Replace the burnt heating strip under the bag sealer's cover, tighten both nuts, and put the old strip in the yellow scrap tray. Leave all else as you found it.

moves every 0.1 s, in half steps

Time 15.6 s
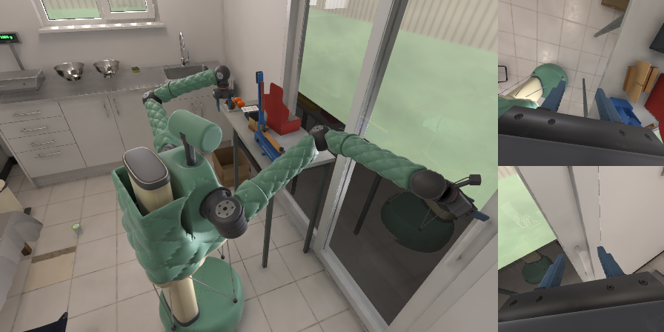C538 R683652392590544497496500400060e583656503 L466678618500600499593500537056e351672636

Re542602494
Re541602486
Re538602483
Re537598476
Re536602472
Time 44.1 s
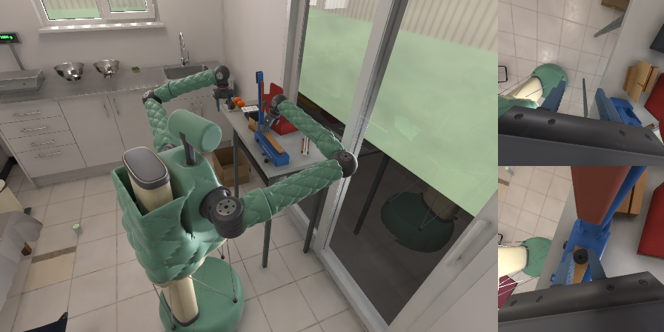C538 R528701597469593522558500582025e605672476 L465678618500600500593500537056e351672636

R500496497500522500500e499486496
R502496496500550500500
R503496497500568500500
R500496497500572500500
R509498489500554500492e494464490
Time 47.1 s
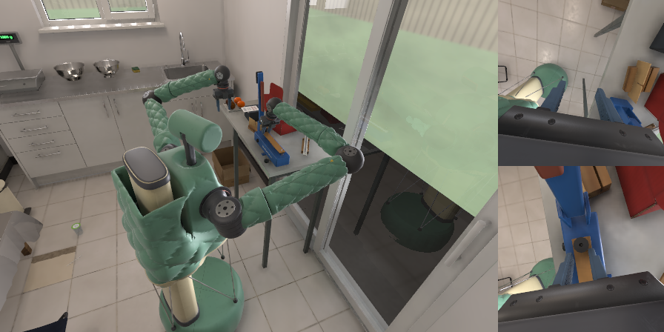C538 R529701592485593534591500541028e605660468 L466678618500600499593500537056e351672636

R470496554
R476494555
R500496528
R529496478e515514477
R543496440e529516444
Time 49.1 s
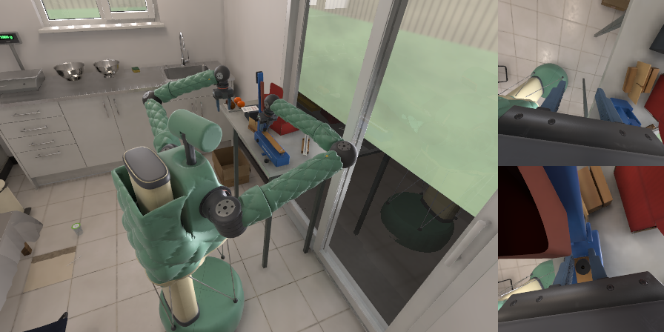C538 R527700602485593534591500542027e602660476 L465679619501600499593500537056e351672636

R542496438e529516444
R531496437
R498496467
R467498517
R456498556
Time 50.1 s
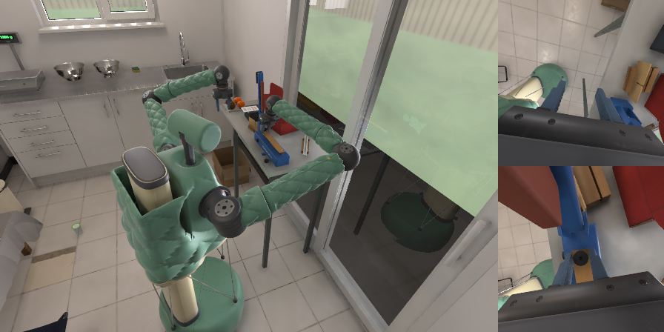C538 R529700596484593534591500542029e605661470 L465678618500600500593500537056e351671636

R498498470
R467500517
R457496555
R474496553
R502496524
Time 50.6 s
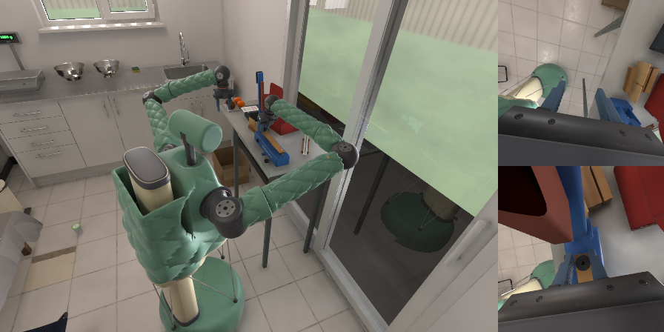C538 R526700601485593534591500542028e602660476 L465679619500600499593500537056e351672636

R521496488e506510492
R517496467
R508500469
R504498486500500500487
hold
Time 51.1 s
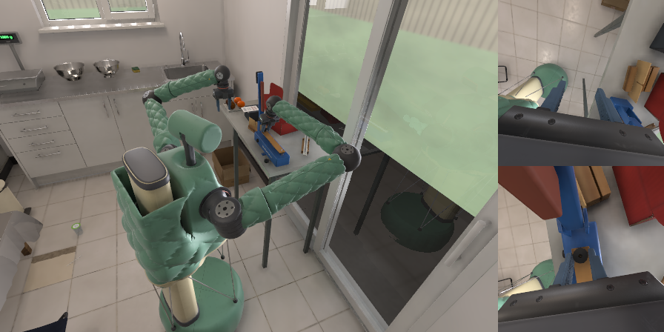C538 R528700597484593534591500542026e604661472 L466678618500600500593500537056e351672636

hold
R500498500502500499500
hold
R500498500503486500500
R499498498503466500500
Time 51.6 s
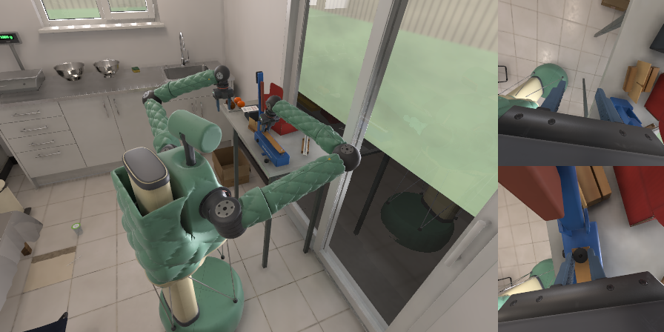C538 R528700597483593533589500545025e604661472 L465678618500600499593500537056e351672636

R499496498500448500500
R499494498500438500500e501542526
R499492498500444500500
R499490498503458500500
R499492498503476500500
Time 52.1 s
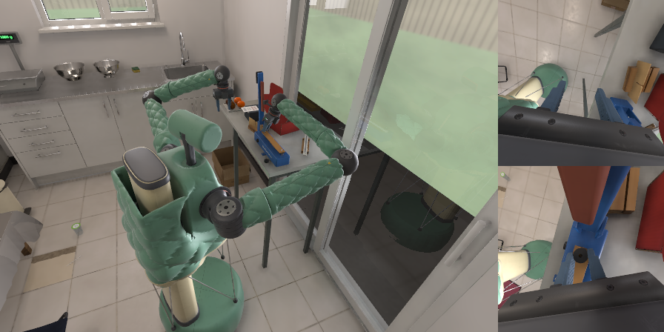C538 R528699597470593522561500579025e605669476 L465678618500600499593500537056e351672636

hold
hold
hold
R499482498
R497470497500504500500
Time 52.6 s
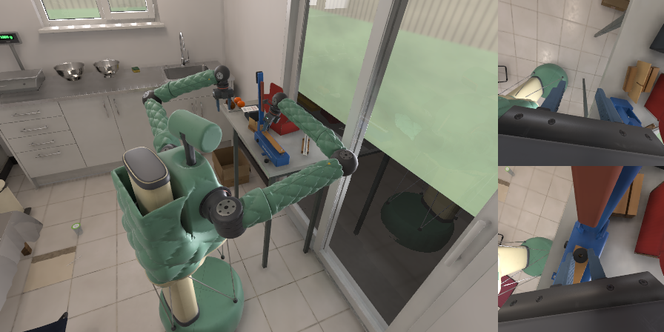C538 R528697597469593522558500582025e605670476 L465678618500600499593500537056e351672636

R495464491500520500500
R491470484500538500500e497462484
R488484476500564500500
R484500472500582500500
R483514467500590500500
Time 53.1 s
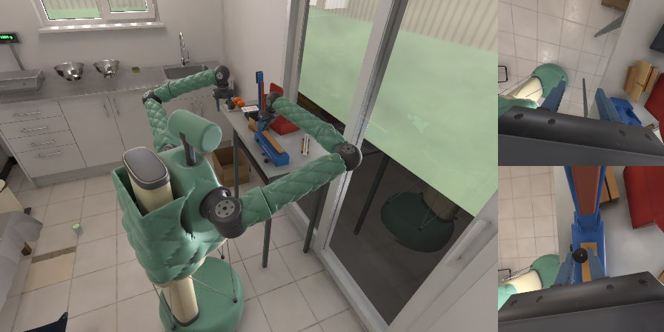C538 R525694593483593534590500545025e604659470 L465678618500600500593500537056e351672636

R484518466500590500500e480432486
R483520465500592500500e472426495
R485520463500592500500e465428508
R485520460500594500500e460434521
R484522459500596500500e454436529
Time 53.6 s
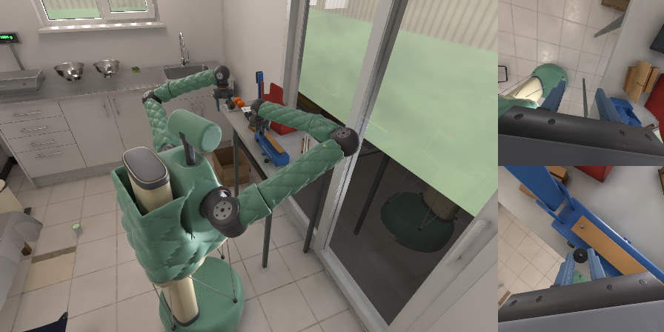C538 R521700584514593535593500464025e597639468 L465678618500600499593500537056e351672636

R484532459500592500500e451448539
R485546460500586500500e457464545
R487562469501568502500e469488547
R492574478501546502500e485512547
R497568487498522501500e495524538
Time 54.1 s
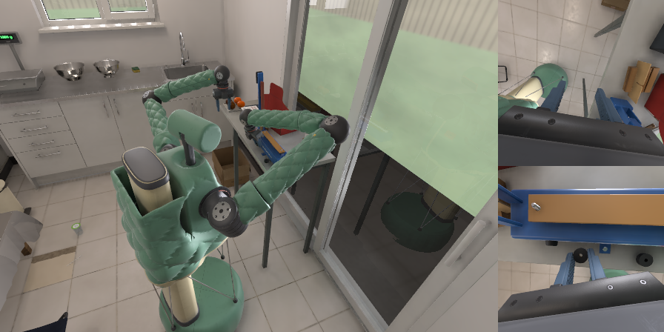C538 R518715577531592522558500419025e587631477 L465678618500600499593500537056e351672636

R499550493
R499530496
R497516497
R497506497
hold
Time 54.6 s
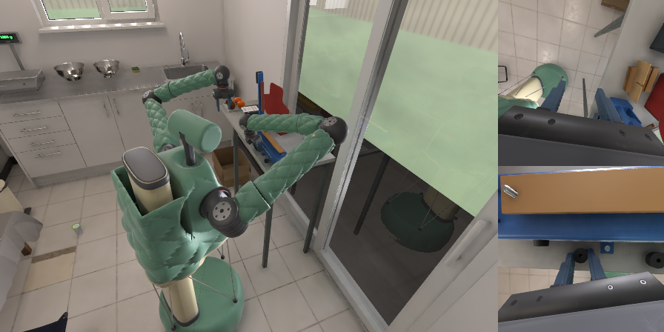C538 R518721577531593522557500418025e587634480 L465678618500600500593500537056e351672636

hold
R500502497
R500502497501500502518
hold
R500500497
R500492497
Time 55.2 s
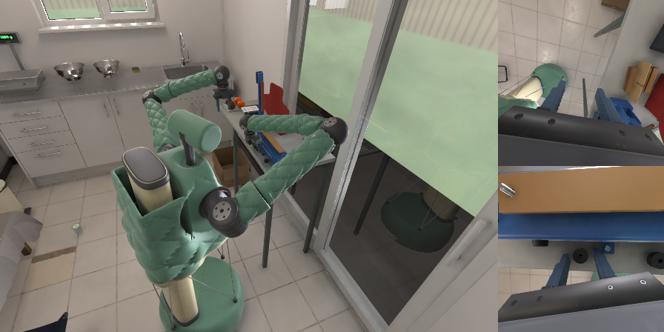C538 R518722577531593522557501418043e588635480 L465678618500600499593500537056e351672636

R500484497
R500466497
R500444497500498500521
R503416495498490501500e501478473
R510398494495476504500e512482458
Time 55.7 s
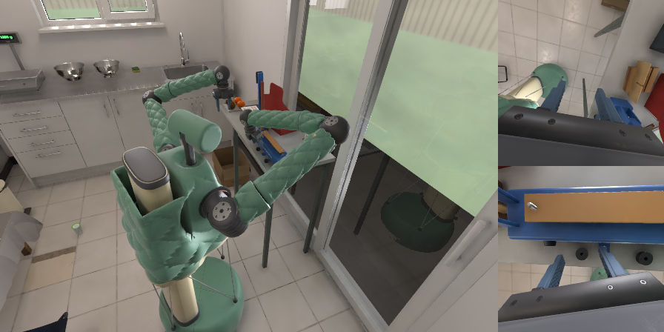C538 R519711577530593522559500419064e588631476 L465678618500600499593500537056e351672636

R523402491491454511500e533508443
R534420487485434513500e550540445
R545446482480420514500e558566454
R547470481478412511500e552574472
R548486480475408508500e542574485
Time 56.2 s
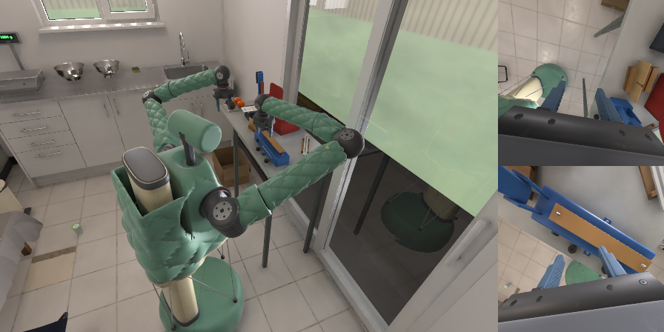C538 R528694574507598520594500465064e599639462 L466678618500600500593500537056e351672636

R547496478474410504500e531566500
R543500479479422500500e519550507
R537500482482434497500
R527498485487454498500
R518498490492472496500
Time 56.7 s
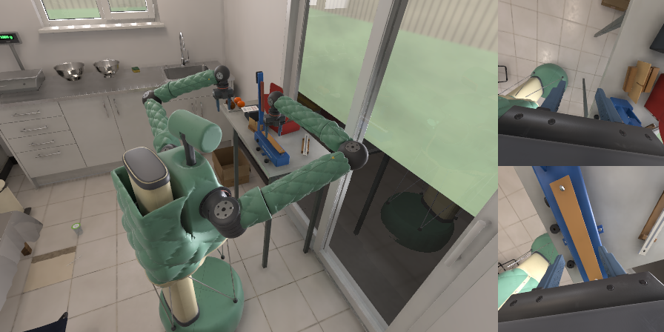C538 R538694569499600503596500528064e604650461 L465678618500600499593500537056e351672636

R510498494496484498500
R505498496499492498500
R502498496499496498500
R502498496499498498500
R500498497500498500500
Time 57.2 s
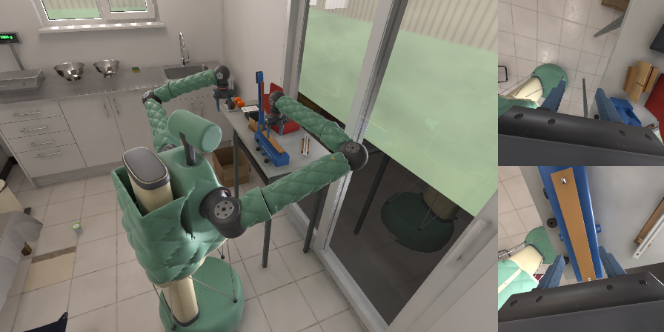C538 R540694569500600500593500536064e604651461 L465678618500600499593500537056e351672636

hold
hold
hold
R497512497500500500488
R499528498
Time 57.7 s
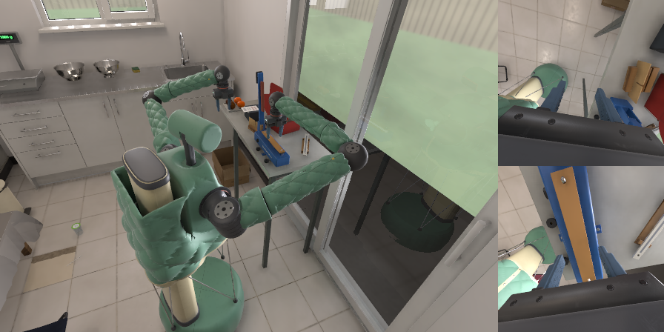C538 R539696569500600500593500537064e605652461 L465678618500600499593500537056e351672636

R499540498
R499540498e505520509
R499530496
R499516496
hold
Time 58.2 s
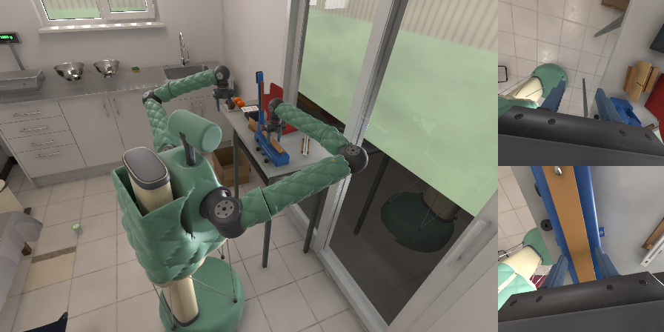C538 R539704569500600500593500537052e606655462 L465678618500600499593500537056e351672636

R499500498
R500498497500500500479
R500498497
hold
hold
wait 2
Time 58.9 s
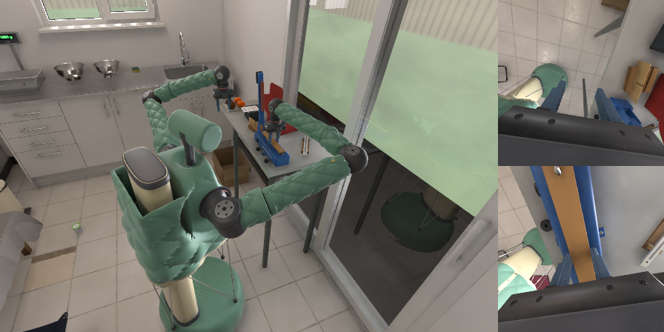C538 R539704569500600500593500537035e606655462 L465678618500600499593500537056e351672636

R500486497
R500472497
R502460499
R507458499
R528468508
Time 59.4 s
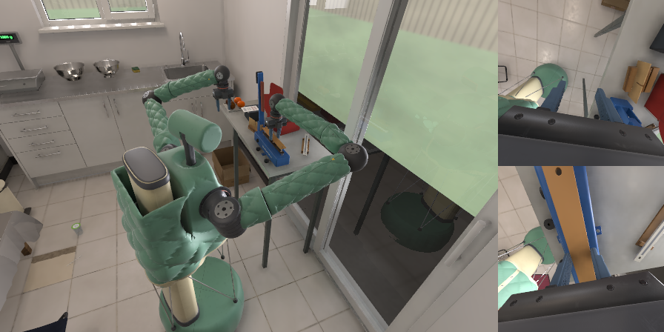C538 R541697570500600500593500537035e605653462 L465678618500600499593500537056e351672636

R552484519e501506502
R577512529e507522502
R590534532e511534504
R584564528e515552508
R566584523e515556511
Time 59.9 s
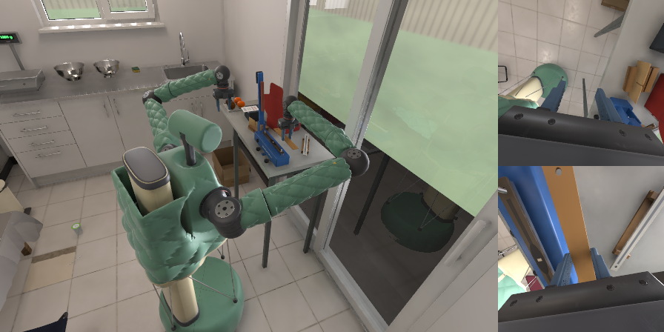C538 R560706577499600500593501537035e607658460 L466678618500600499593500537056e351672636

R539590515e513556512
R518578506e510550512
R504558499e506538510
R500540497e503526510
R500522497
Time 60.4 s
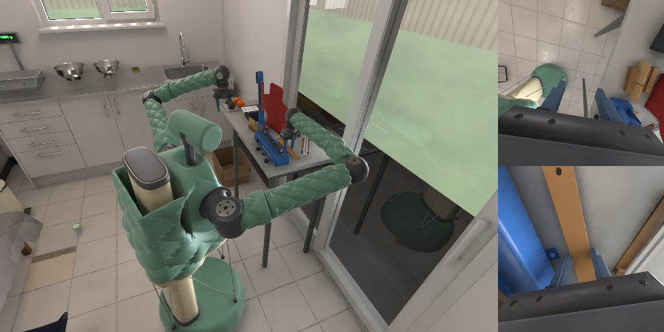C538 R564722579500600500593500537035e610668461 L465678618500600499593500537056e351672636

R499512496
hold
hold
R497498497500500500515 L511498488
R497496497 L526500478
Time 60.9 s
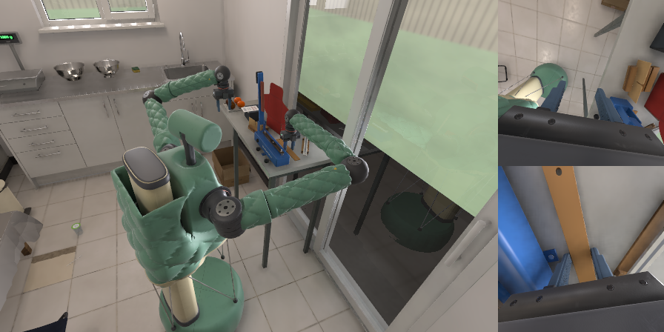C538 R564723579500600500593500537049e610669461 L467679617500600499593500537056e351672636

R500494497 L550504460
R500488497 L570508446
R500472497 L588510433
R500456497 L598514424e604438517
R508446501500506500500 L603516421e613434512
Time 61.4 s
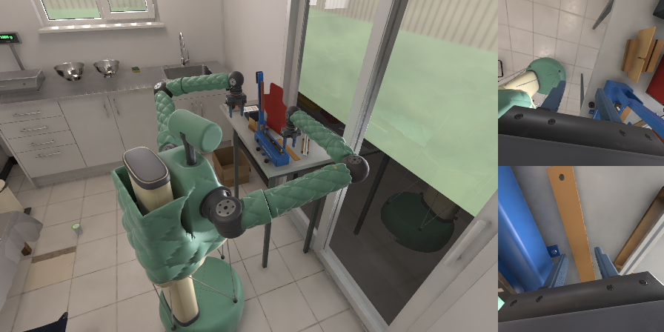C538 R564717579500600500593500537050e610667461 L487682602500600500593500537056e369660640

R521448503500514500503 L604516422e618440510
R545454509500528500500 L606518424e626448506
R567464517500542500500 L608520427e630454502
R582476520500550500500 L608522429e631458497
R583482521502552499500 L609524431e634462491
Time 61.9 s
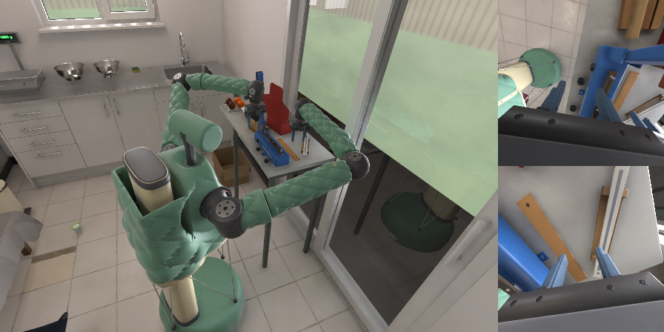C538 R579709583500600500600501505053e608662460 L515688584500600500593501537056e400645641

R570486517502544499500 L608524432502500499500e635468486
R550488513502534499500 L600524436e629482485
R531490505500522500500 L582516449e608490485
R518492503500512500500 L563512460e583496487
R508494501502506499500 L543508474e559498489
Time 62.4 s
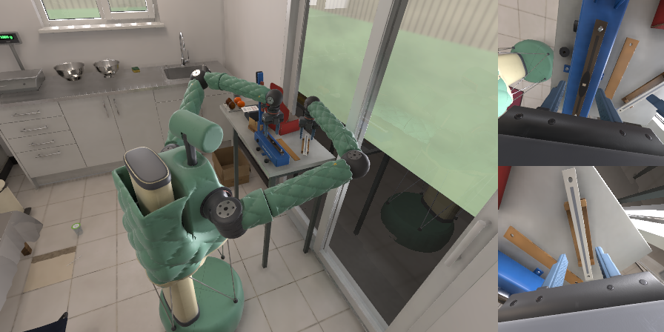C538 R590707586500600500598500482053e608660461 L536693571500600500593500537056e427638636

R504496499502504499500 L527504482
R502498499 L514500491
L506498492
L503500495
hold
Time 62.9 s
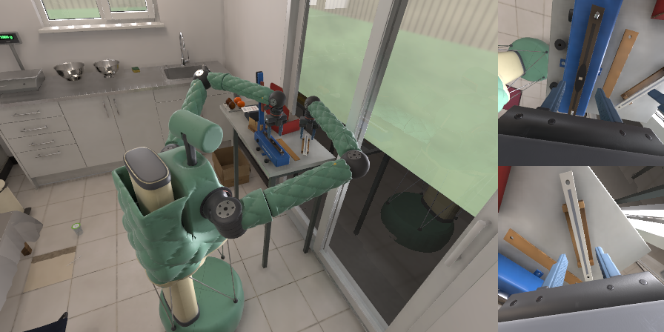C538 R590707586500600500598500481053e608660461 L540694569500600500593500537056e432638635

R500496497
hold
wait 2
R500508497500502500491 L499514496500500500488
R500522497500504500500 L497530497
R502538499500504500500 L497544497
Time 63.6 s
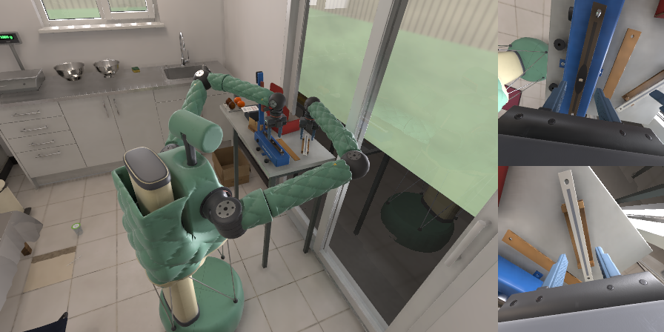C538 R590708586500600500598500480053e608662461 L539696569500600500593500537053e433639636

R502546499500504500500e505528509 L499542496
R500542497e503524510 L499532496
R499532496 L499518496
R499518496
R500510497 L499500496
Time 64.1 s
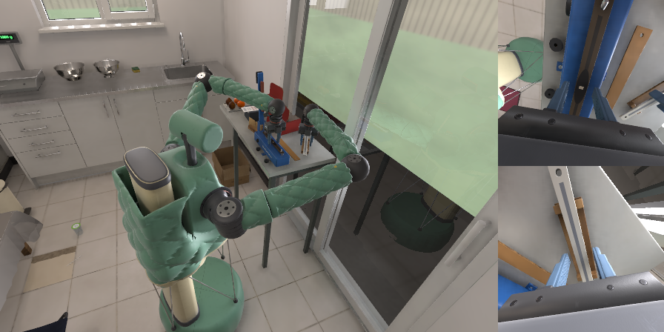C538 R590719586500600500598500478044e609666461 L539705569500600500593500537044e434642637

R500502497
hold
R499498498500500500473 L499496498500500500473
R499496498
L500498497
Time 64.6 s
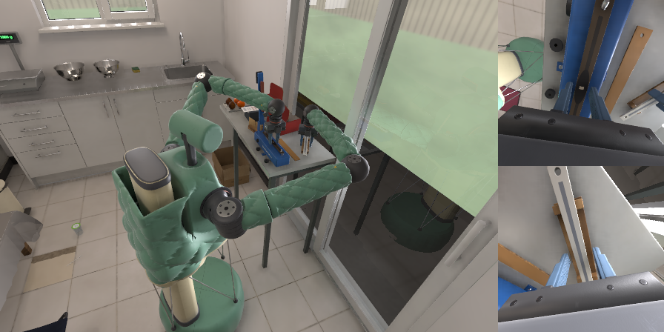C538 R590720586500600500598500478044e609666461 L539705569500600500593500537021e433643637

hold
hold
L500498497
hold
hold
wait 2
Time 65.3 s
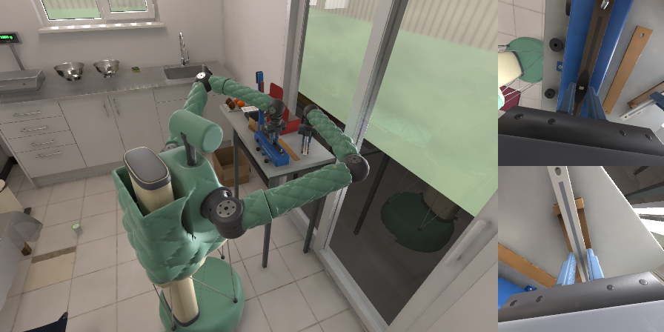C538 R590720586500600500598500478021e609666461 L539705569500600500593500537021e434643637

R500484497 L500484497e507496496
R499470496 L500468497e503488495
R495454491500498500500 L496454495
R491446484500496500500 L489450493
R481446469500490500500 L463454487
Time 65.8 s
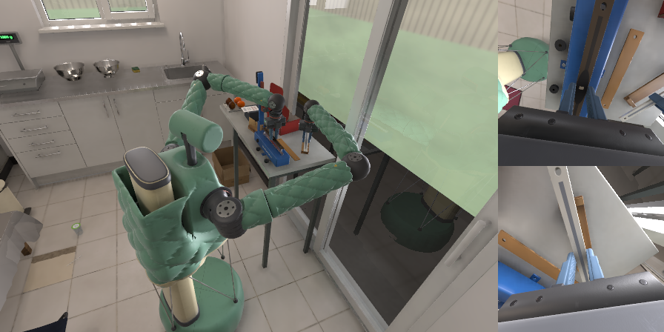C538 R590711585500600500598500480021e609663460 L538697569500600500593500537021e432639636

R471448456500484500500e502482475 L434460480
R463454444500482500500 L405472481
R459456443500482500500 L393482491e419510513
R459464443500480500500 L394490527e401528519
R456464448500478500500 L404494566e386548523
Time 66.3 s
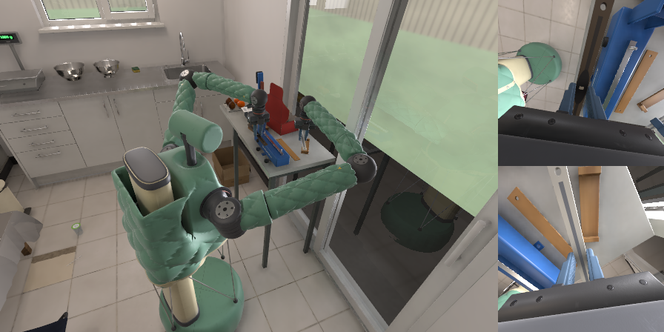C538 R580700571501600500600499497021e610657450 L514692570501600500593499537021e412640638

R451470455498478501500 L415498598e384564524
R442472460498478501500 L427500615e391568519
R437476469500478500500 L436498622e400566512
R432480479500478500500 L442498623501498502500e409564507
R428484490498480501500 L443498622e416564503
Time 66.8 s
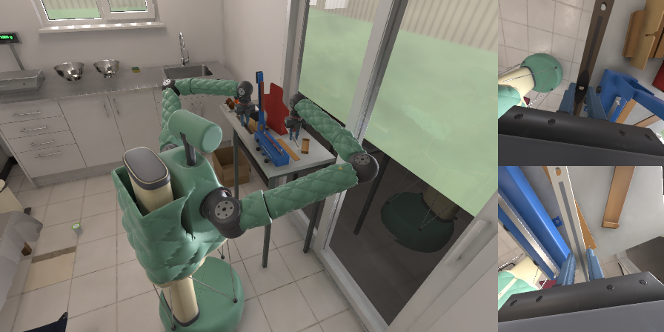C538 R564695564501600500599499516021e609654446 L496692600500600499593500538021e382656642

R426488500498480501500 L443498624e422558498
R424496509500480500500 L441500626e427554494
R424498515501482502500 L441498626
R426502518501484502500 L440498624
R432508516500484500500 L442498623501498502500
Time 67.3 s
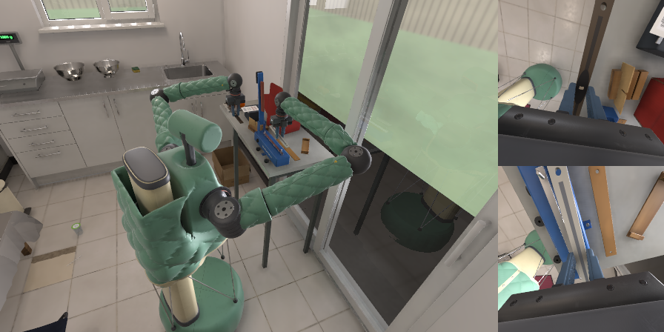C538 R545695568500600500595500532021e606652456 L481692631500600499593500538021e362670640

R448516510500488500500e489506543 L442498623e458536491
R470520505500492500500e495508528 L446498625e465528490
R489516499 L453498627e479518494
R497512497 L465498629
R500504497501500502500 L486500635
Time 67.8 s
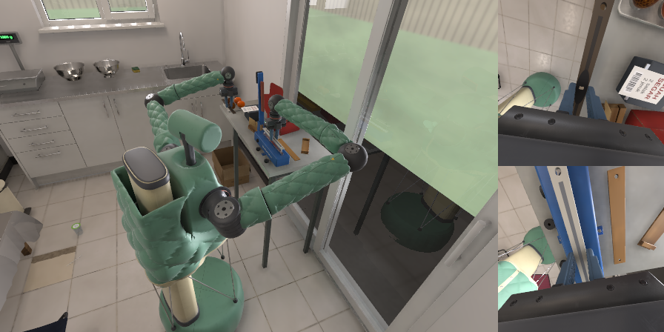C538 R539699569500600500593500537021e605653462 L470692664500600499592500539021e353677638

L512500634503498500500
L542500627
L567500616e594458528
L590500600e613452528
L604498585e627454526
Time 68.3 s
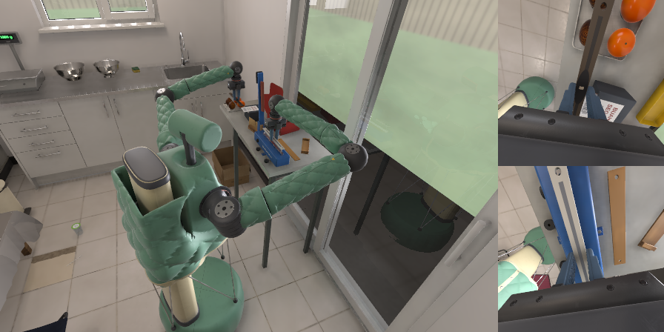C538 R539699569500600500593500537021e605653462 L484693694500600499592501539021e369670643

L617498574
L624498563
L629502550
L634502544e665478507
L635506532e667484500
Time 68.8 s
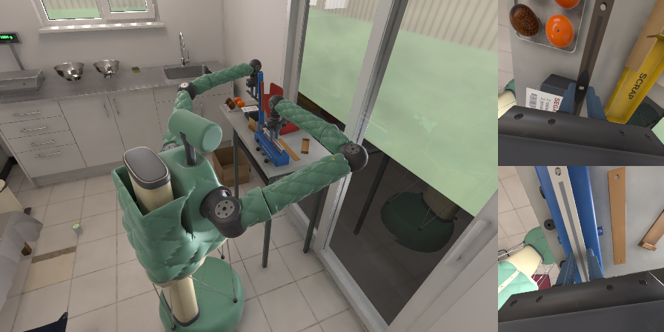C538 R539699569500600500593500537021e605653462 L516694709500600499592501539021e404662647

L630506521e661492492
L614508511
L593506505
L562504502
L538502499
